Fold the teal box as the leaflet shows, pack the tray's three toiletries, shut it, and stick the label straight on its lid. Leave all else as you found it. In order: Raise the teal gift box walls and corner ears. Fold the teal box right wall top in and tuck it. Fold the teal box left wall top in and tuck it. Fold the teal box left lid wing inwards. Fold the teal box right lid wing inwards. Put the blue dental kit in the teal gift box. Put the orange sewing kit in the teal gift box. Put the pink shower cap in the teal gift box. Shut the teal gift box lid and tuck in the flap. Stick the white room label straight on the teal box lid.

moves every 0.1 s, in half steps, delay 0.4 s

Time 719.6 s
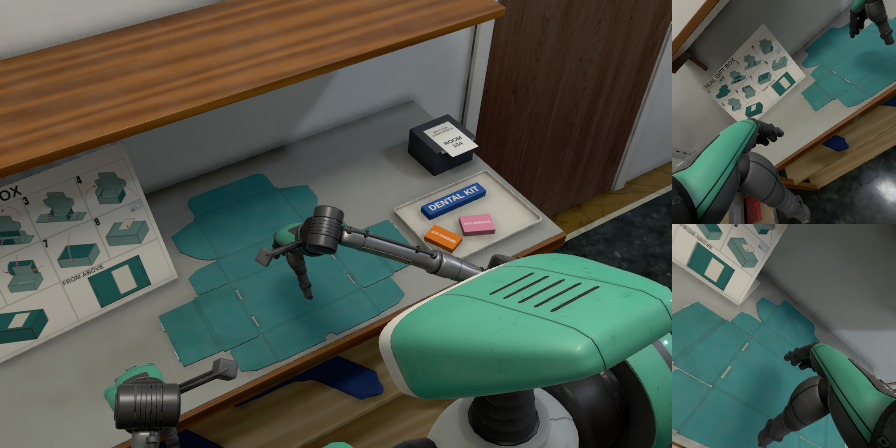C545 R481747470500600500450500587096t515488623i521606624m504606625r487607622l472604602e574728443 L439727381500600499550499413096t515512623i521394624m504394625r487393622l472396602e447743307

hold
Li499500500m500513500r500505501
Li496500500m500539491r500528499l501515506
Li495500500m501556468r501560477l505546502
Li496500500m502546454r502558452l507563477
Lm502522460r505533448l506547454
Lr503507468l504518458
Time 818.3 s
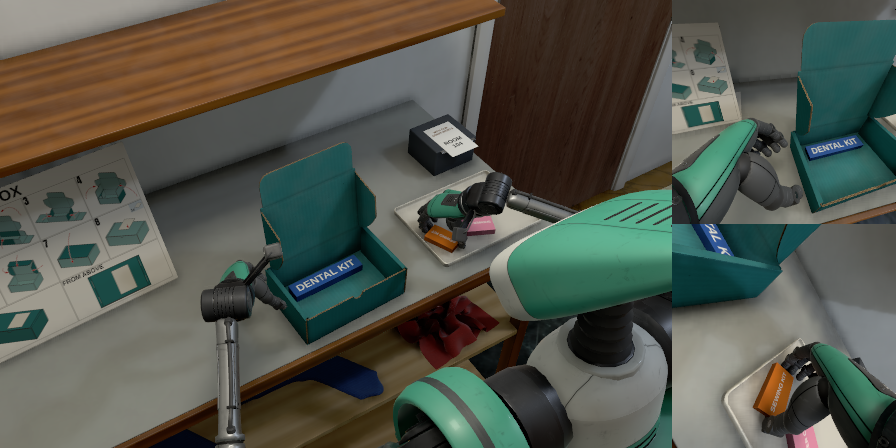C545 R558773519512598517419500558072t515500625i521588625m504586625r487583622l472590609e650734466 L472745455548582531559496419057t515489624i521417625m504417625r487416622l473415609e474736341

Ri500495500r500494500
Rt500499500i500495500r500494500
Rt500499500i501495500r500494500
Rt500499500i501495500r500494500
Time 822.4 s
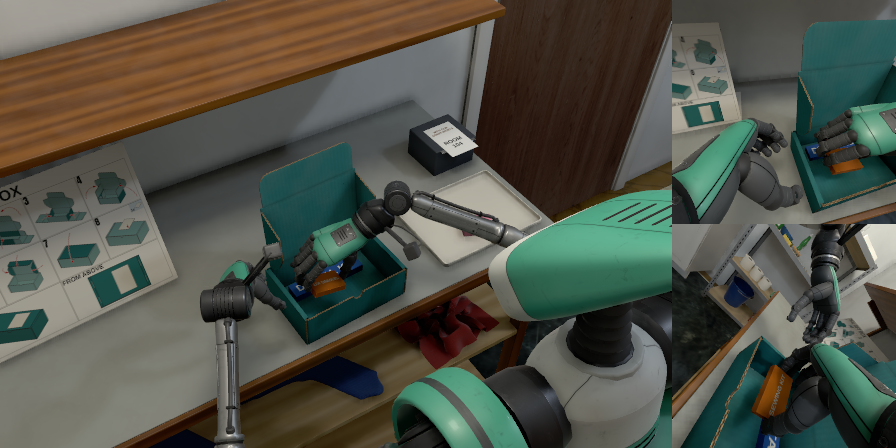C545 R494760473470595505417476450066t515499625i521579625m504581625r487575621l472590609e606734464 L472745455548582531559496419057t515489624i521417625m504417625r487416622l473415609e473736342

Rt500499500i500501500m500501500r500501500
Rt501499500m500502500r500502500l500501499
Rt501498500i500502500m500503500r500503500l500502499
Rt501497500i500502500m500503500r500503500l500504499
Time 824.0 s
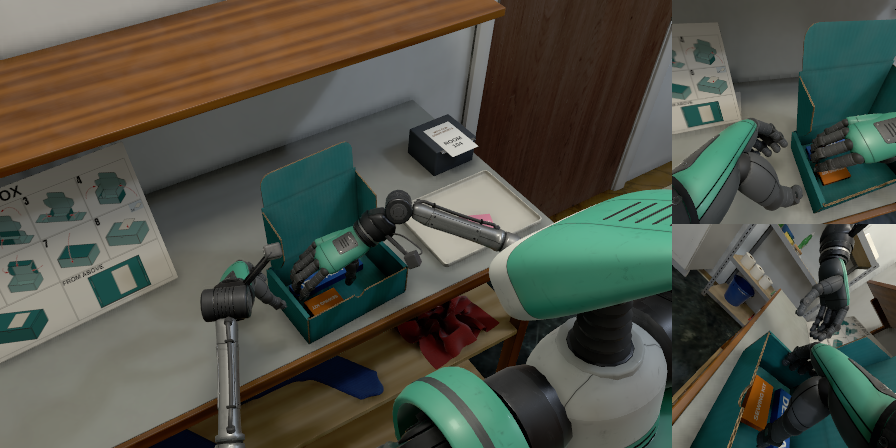C545 R494759473469595506417476450094t516486623i521595626m504595625r487595621l473595607e607736463 L472745455548582531559496419057t515489624i521417625m504417625r487416622l473415609e473736342

R604492536498532496500t500503500i500496500m500497500
R607504535496532495500t500502500
R606504537497532494500t500499500i500501500
R605504538497536494500t500504500i500499500m500499500
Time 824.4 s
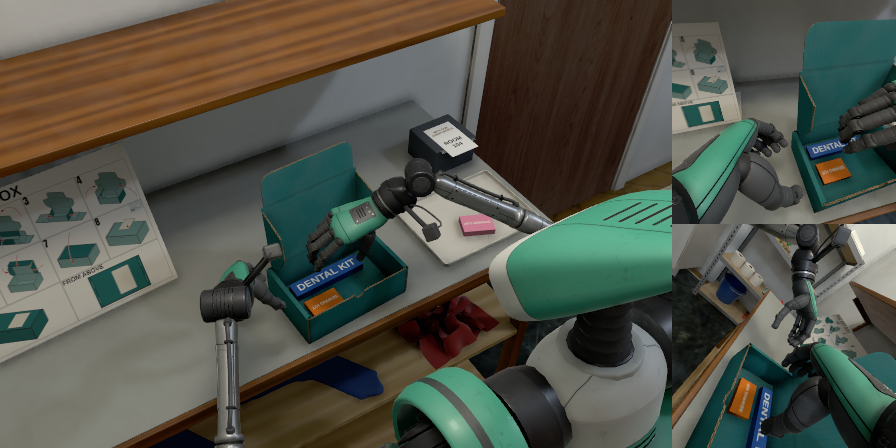C545 R504743476471595508412477459076t515500625i521592626m504590625r487590621l473590609e613730469 L472746455549582531559496419057t515489624i521417625m504417625r487416622l473415609e474736341

R605504543497540494500t500500499m499500500
R600504552497550494500t500498500i500501500m499500500
R590504560496560491500t500503500i500498500m500499500
R577502566494568490500t500502500i500499500m501500500
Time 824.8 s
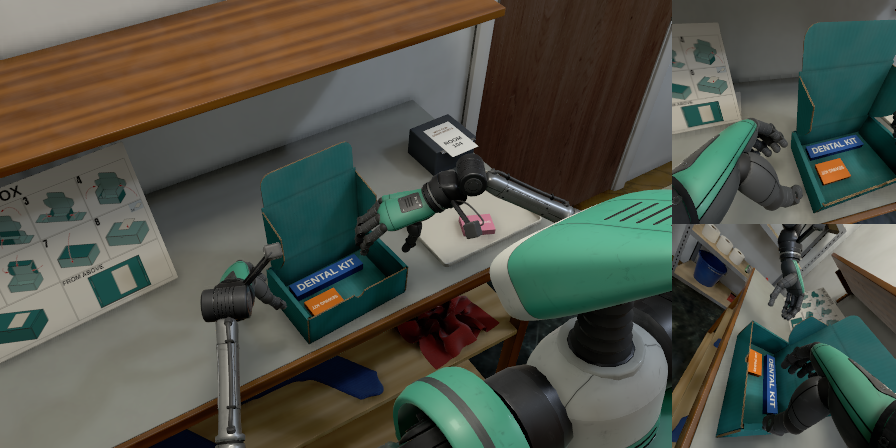C545 R527744483476596513404479481071t515503625i521589626m504588625r487589621l473590609e634732470 L472745455549582531559496419057t515489624i521417625m504417625r487416622l473415609e474736341

R565502571495572488500t500505500m501499500
R560502572495574488500t500508500i500497500m500498500
R557502573495576488500t500499500i500501500m500501500
R559502574497576489500i500501500
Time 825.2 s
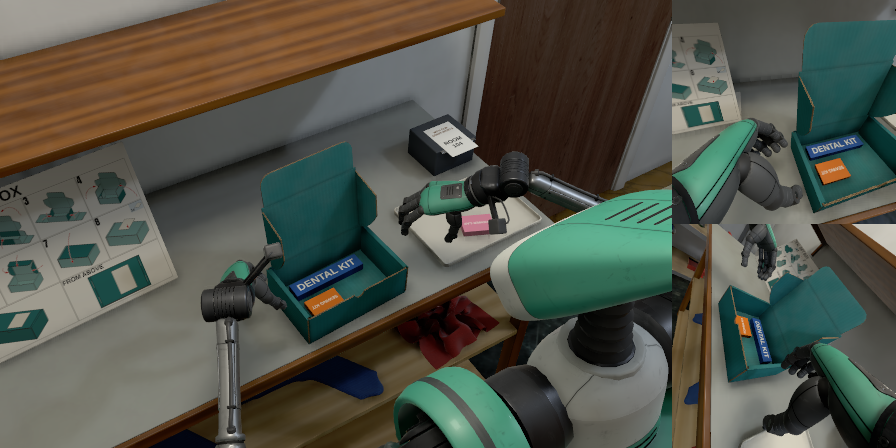C545 R547744494487598517403483519068t515505625i521588626m504587625r487589621l473590609e653730467 L472745455548582531559496419057t515489624i521417625m504417625r487416622l473415609e474736341

R557506573497574489500
R558514571495572488500
R555524569494570490500
R552540565496566491500e471500511
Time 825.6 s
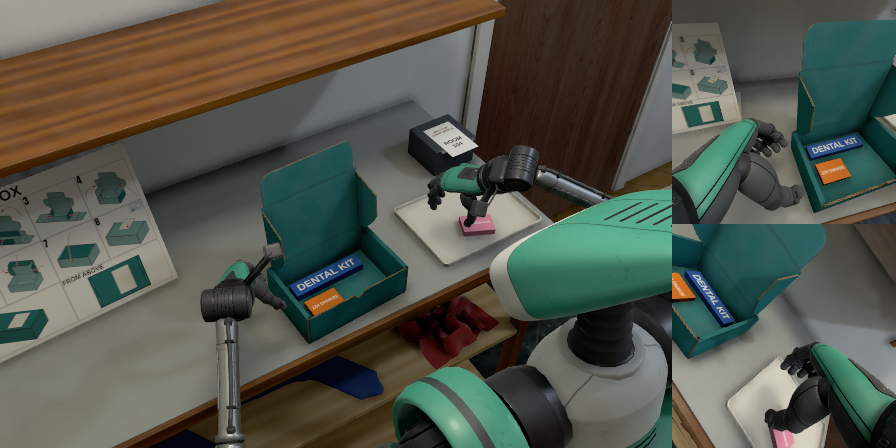C545 R560745509503599516425491566063t515509625i521587626m504587625r487589621l473590609e655728467 L472745455548582531559496419057t515489624i521417625m504417625r487416622l473415609e474736341

R545550557496558491500
R528538535498536492500
R509514512500514496500
hold
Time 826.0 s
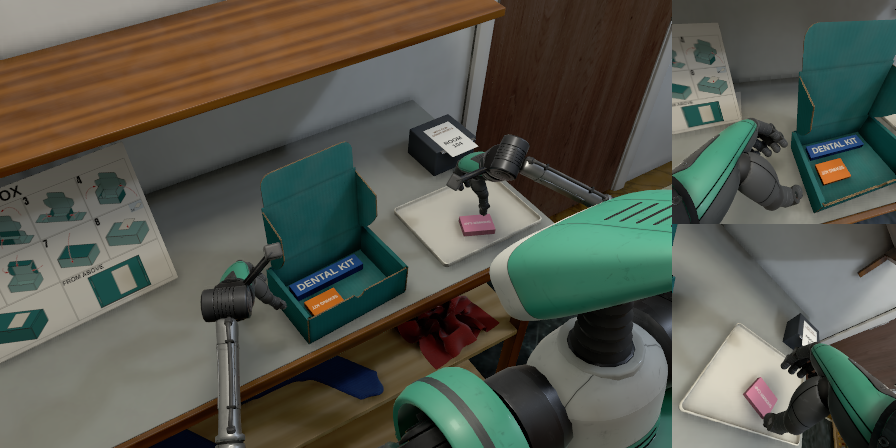C545 R573748523516599508467498594067t515506625i521588626m504588625r487589621l473590609e650728469 L472745455548582531559496419057t515489624i521417625m504417625r487416622l473415609e474736341

hold
R502538501500500500500
R502572504
R502576501
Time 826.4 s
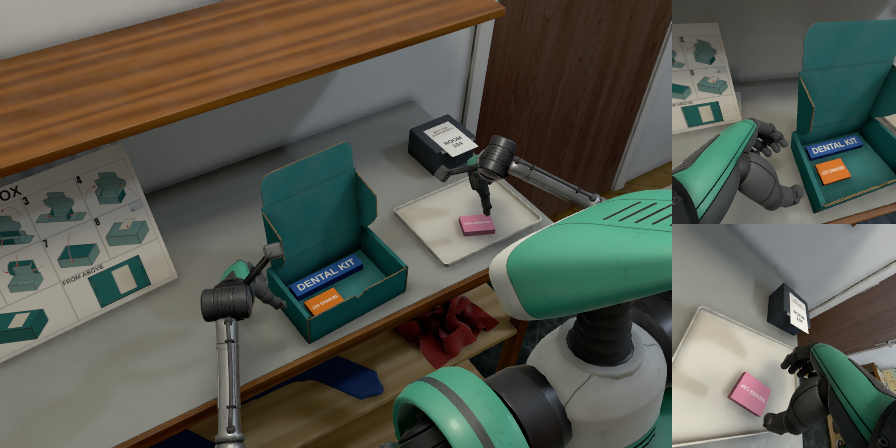C545 R578754529521598502489500599067t515506625i521588626m504588625r487589621l473590609e646729470 L472745455548582531559496419057t515489624i521417625m504417625r487416622l473415609e473737342

R500554500
R501544498
R500540500
R500528500
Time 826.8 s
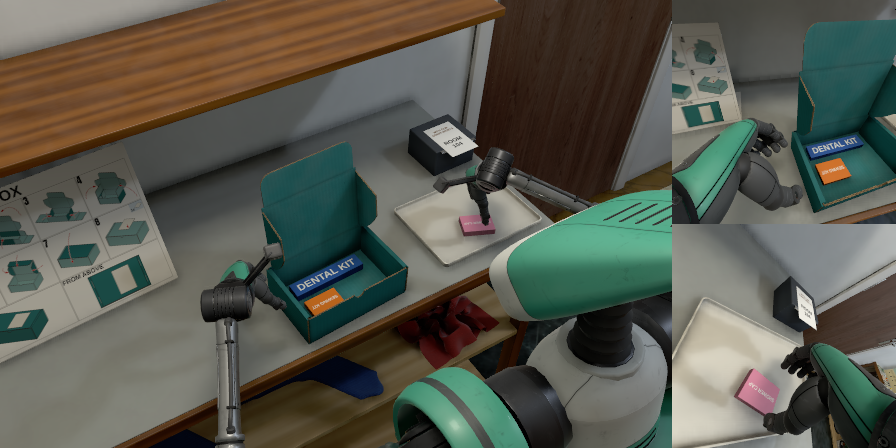C545 R578763530521598502489500599067t515506625i521588626m504588625r487589621l473590609e647731468 L472745455548582531559496419057t515489624i521417625m504417625r487416622l473415609e473737341

R500510500
hold
Rt500502500i500498500m500497500r500497500l500498500
Rt500504500i500496500m500495500r500495500l500496500
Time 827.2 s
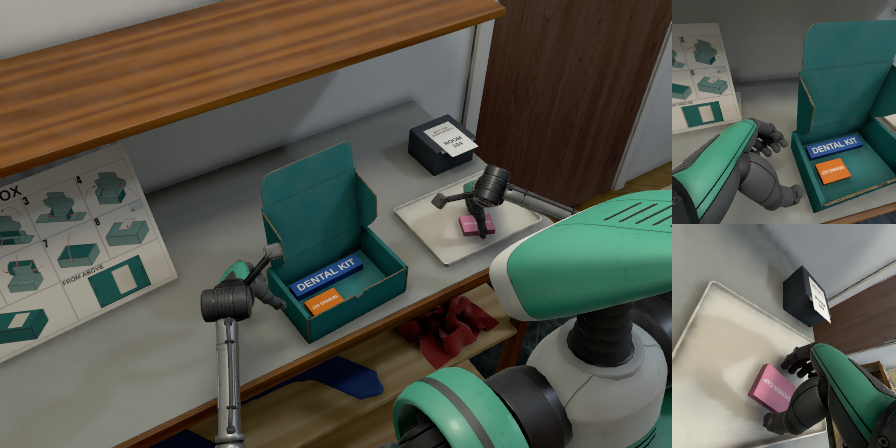C545 R578773530521598502489500599067t515506625i521588626m504588625r487589621l473590609e648734466 L472745455548582531559496419057t515489624i521417625m504417625r487416622l473415609e473737342

Rm500495500r500495500l500496500
Rt500504500i500496500m500495500r500495500l500495500
Rt500504500i500496500m500495500r500495500l500495500
Ri500496500m500495500r500495500l500495500
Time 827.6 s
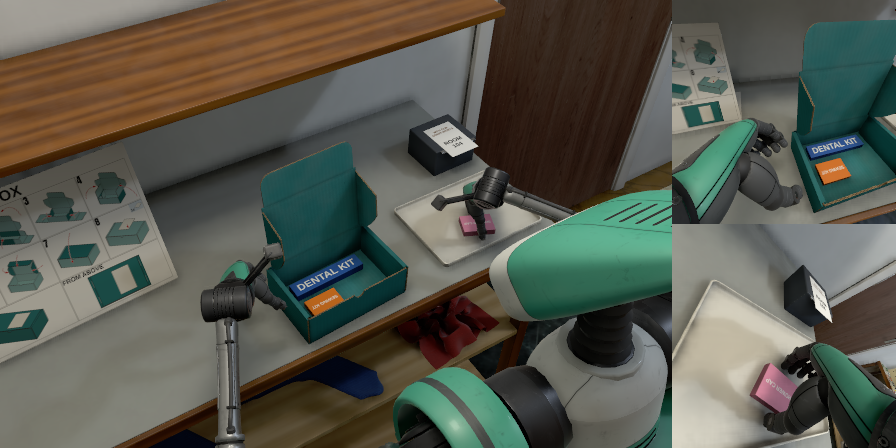C545 R578773530520598503489500599066t515506625i521587626m504587625r487587621l473588609e648735466 L472745455548582531559496419057t515489624i521417625m504417625r487416622l473415609e473737342

Rt499504500i500495500m500495500r500495500l500495500
Rt499504500m500495500r500495500l500495500
Rt500504500i500495500m500495500r500495500l500495500
Rt500499500i500495500m500499500r500495500l500495500
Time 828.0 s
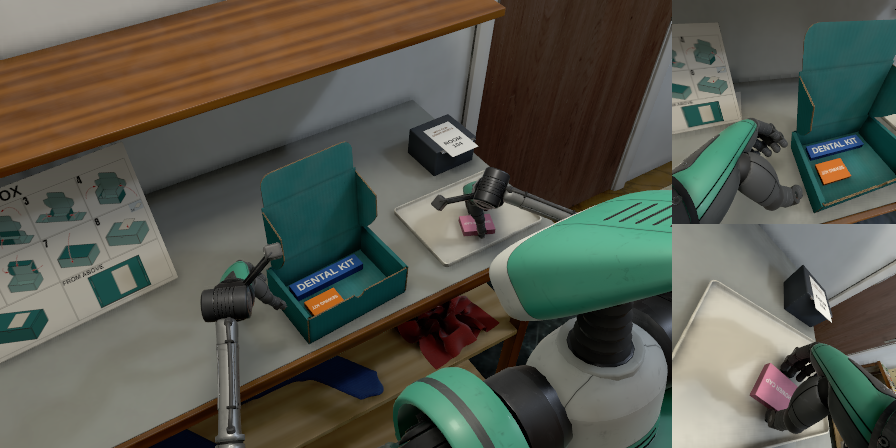C545 R578773530520598503489499599056t516511625i521585625m504580626r487581621l473581609e648735466 L472745455548582531559496419057t515489624i521417625m504417625r487416622l473415609e473737342

Rr500495500l500495500
Ri500495500r500501500l500495500
Ri500495500r500501500l500495500
Ri501495500l500495500
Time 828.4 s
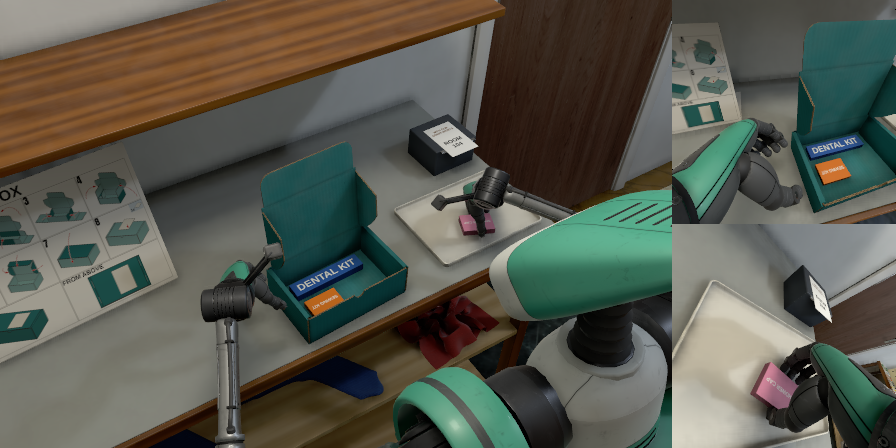C545 R578773530520598503489499599050t515514625i521582625m504576626r487575621l473575609e648735466 L472745455548582531559496419057t515489624i521417625m504417625r487416622l473415609e473737342

Ri501495500l500495500
Ri500495500l500495500
Ri500495500l500495500
Ri500494500l500495500
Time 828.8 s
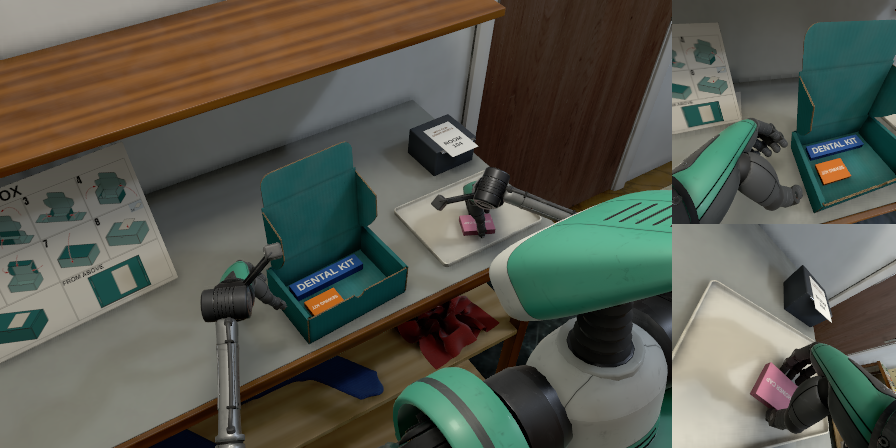C545 R578773530520598503489499599050t515512625i520578626m504576626r487574621l473569609e648735466 L472745455548582531559496419057t515489624i521417625m504417625r487416622l473415609e473737342

Rt500503500i500499500m500499500l499500500
Rt500508499i500497499m500498499l500510500
Rt501513499i500495499m500497499r500499500
Rt501514498i500493499m500496499
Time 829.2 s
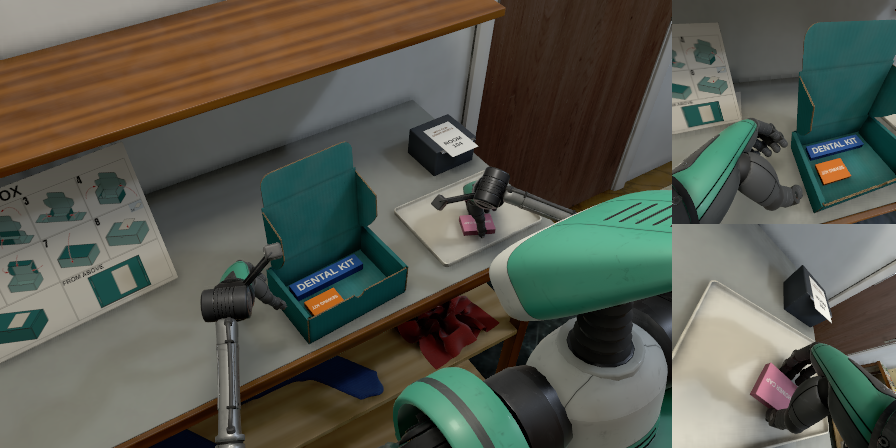C545 R578773530520598503489499599049t515512625i521575626m504576626r487574621l472563609e648735466 L472745455548582531559496419057t515489624i521417625m504417625r487416622l473415609e473737342

Rt501512499
Rt500512499i500491499m500495499r500498500l500499500
hold
hold
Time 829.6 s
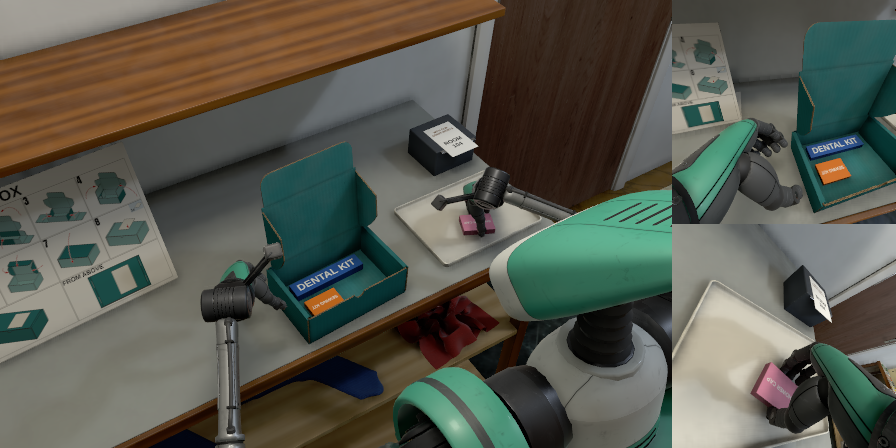C545 R578773530520598503489499599046t515515624i521575625m504575625r487574622l472571609e648735466 L472745455548582531559496419057t515489624i521417625m504417625r487416622l473415609e473737342

R499470497
R496434495498498499500
R488404488500488500500e499468518
R479398476498476499500e501464519
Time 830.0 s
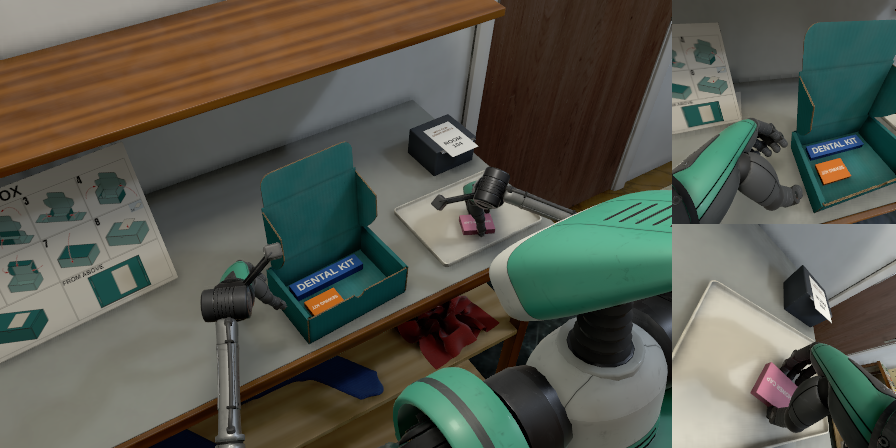C545 R578773530520598503489499599045t515515625i521575626m504575625r487573622l472570609e648735466 L472745455548582531559496419057t515489624i521417625m504417625r487416622l473415609e473737342

R470402464498464499500
R462414454499456497500
R453442445499448497500
R449472440498442499500
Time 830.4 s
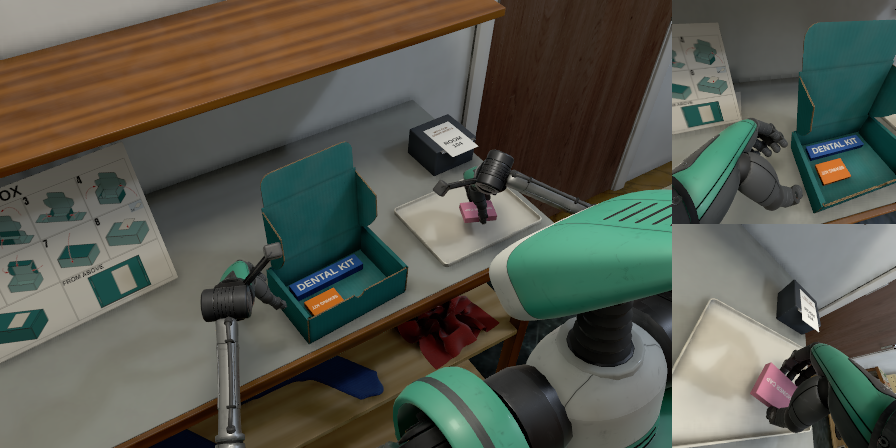C545 R577759528521598504483500599045t515514625i521574626m504574625r487573622l472570609e647731468 L472745455548582531559496419057t515489624i521417625m504417625r487416622l473415609e473736342

R448492439497440498500
R448500439498440499500
R446502438498440499500
R447502436498440499500
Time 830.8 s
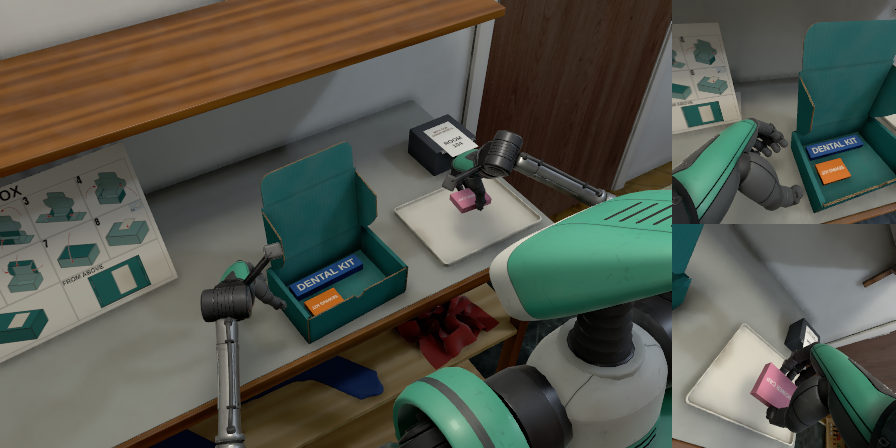C545 R568744518520597510452501588045t515514625i521574626m504574625r487573622l472570609e647726471 L472745455548582531559496419057t515489624i521417625m504417625r487416622l473415609e474736342

R448502439498438499500
R448502439498438499500
R443502443497440498500
R438502447497440498500
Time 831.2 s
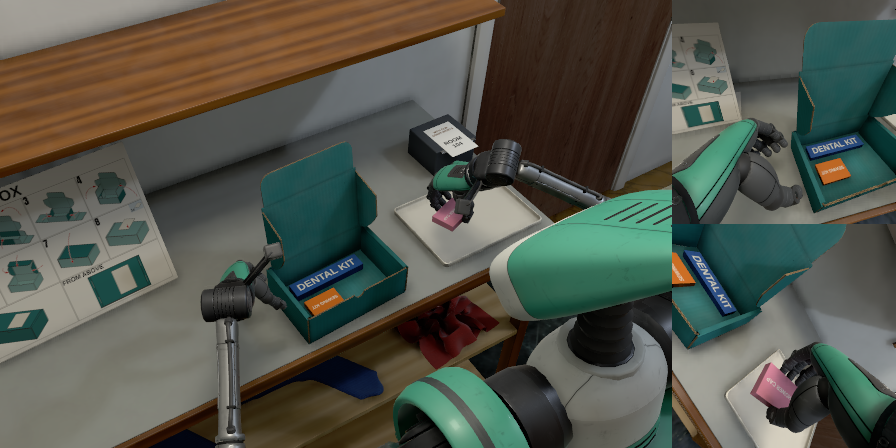C545 R557744506516597517419503559045t515514625i521574626m504574625r487573622l472570609e647727470 L472745455548582531559496419057t515489624i521417625m504417625r487416622l473415609e474736342

R432504453498440499500
R427504459498440499500
R418506466498440499500
R411508471498440499500
